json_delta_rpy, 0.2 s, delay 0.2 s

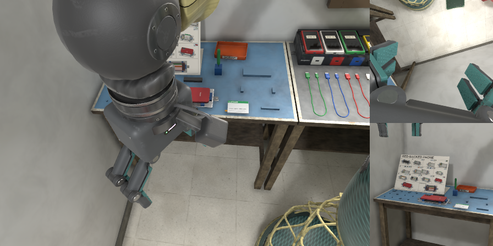R 450 336 1263, 0 0 -100, 0 100 0, 112. Base. Camera 300 418 1585, 45 -38 -81, -73 -67 -9

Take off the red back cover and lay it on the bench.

{"arm": {"position": {"x": -0.4, "y": 1.2, "z": 0.2}}, "base": {"forward": 1.6, "left": 0.0, "turn_left": -0.1}}
